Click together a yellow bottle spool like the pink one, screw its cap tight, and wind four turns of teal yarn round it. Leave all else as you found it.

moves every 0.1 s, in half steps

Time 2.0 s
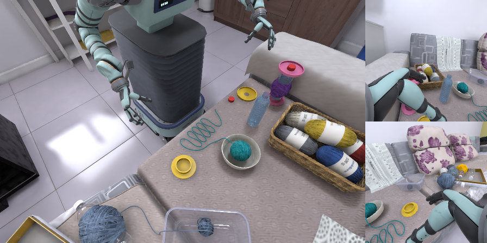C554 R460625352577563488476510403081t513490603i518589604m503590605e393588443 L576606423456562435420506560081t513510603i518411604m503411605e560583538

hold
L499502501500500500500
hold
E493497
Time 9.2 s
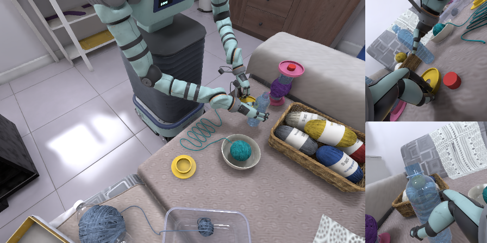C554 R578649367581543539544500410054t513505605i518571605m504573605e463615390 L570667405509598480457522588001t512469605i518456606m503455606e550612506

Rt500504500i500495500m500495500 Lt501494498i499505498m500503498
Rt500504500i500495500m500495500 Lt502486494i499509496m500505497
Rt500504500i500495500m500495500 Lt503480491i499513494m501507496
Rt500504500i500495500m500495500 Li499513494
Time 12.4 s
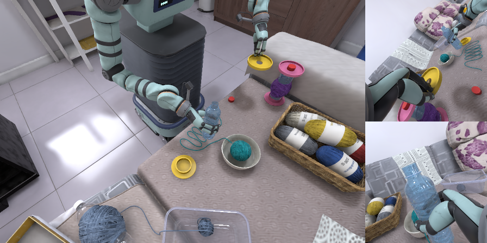C554 R523634340590542508509500400026t513519604i518555604m504560605e421616402 L576614418503598478490522597000t513467604i519458605m504457605e586572523

R422508431500522500500e475494495
R423510429500524500500
R426512431500522500500
R431514436500518500500
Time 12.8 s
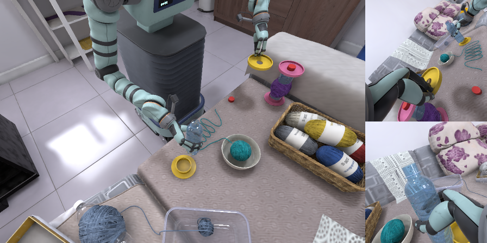C554 R507637323590542494493500400026t513519604i518555604m504560605e415615400 L576614418503598478490522597000t513467604i519458605m504457605e586572523

R443512447498512499500
R462510465
R480506479500502500500
hold
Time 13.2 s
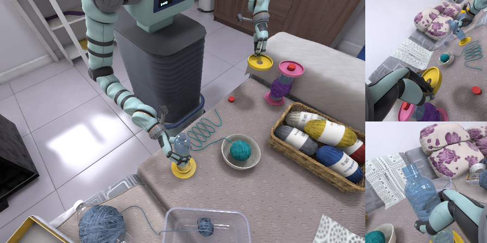C554 R498639314590542489488500401027t513519604i518556604m504560605e411613396 L576614418503598479490522597000t513467604i519458605m504457605e586572523

R498498499500502500500
hold
hold
hold
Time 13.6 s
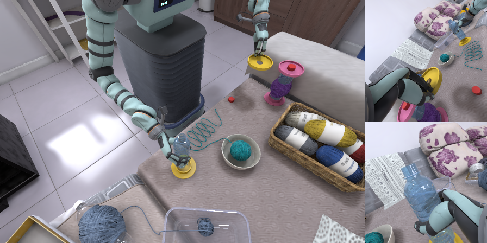C554 R498639314590542488487500401029t512517604i518557604m504560605e412613396 L576614418503598478490522597000t513467604i519458605m504457605e586572523

R500514500501500494500
R503528499503500490500
R501530498502500492500t503518497
R500524500
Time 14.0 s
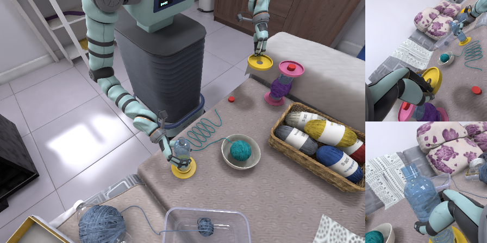C554 R498644314592537489487502401030t512517604i518558604m504560605e412613395 L576614418503598479490522597000t513467604i519458605m504457605e586572523

R499518502
R499514502
R499512502 Lt503481491
R499512502
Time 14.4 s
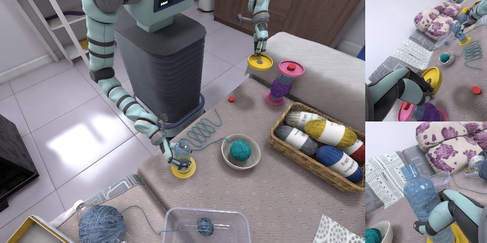C554 R498648314592537489487502401030t514516604i518558604m504560605e413613394 L576614418503598478490522597000t513467604i519458605m504457605e586572523

R500516500
R498520499
R497518501t499518496m500495498
R497514501502500501500
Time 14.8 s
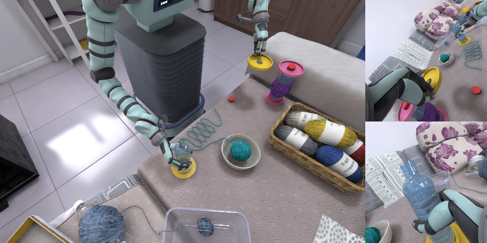C554 R499649314592537489488501401028t517518603i519558604m504559605e414613393 L576615418502598478490522597000t513467604i519458605m504457605e586573522

hold
R497512501
R497504501
R497496501
R497488501
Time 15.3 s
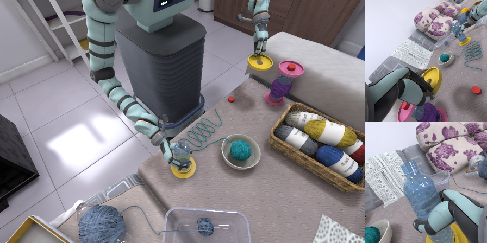C554 R499648314592538489488502401028t516518603i518558604m504560605e413614394 L577615418502598479490522597000t513467604i519458605m504457605e586573522

R497480501
R499474502
R499476502t503516497
R499484502
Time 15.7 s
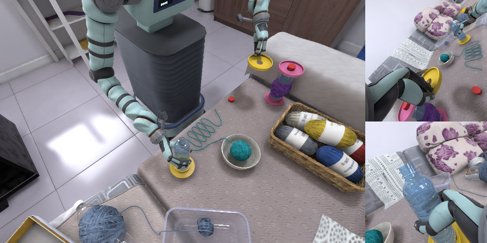C554 R498644314592538489488502401028t513518603i518558604m504559605e412613395 L576614418503598478490522597000t513467604i519458605m504457605e586572523

hold
hold
hold
R511492518500496500500
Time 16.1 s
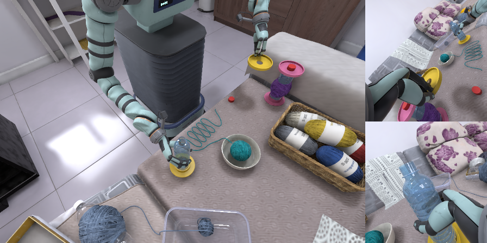C554 R499644314592537490488502401028t515518603i518558604m504559605e412613395 L576614418503598478490522597000t513467604i519458605m504457605e586572523

R525484537500490500500
R539478557501484498500t503517497
R551474572501482498500
R556472580501480498500
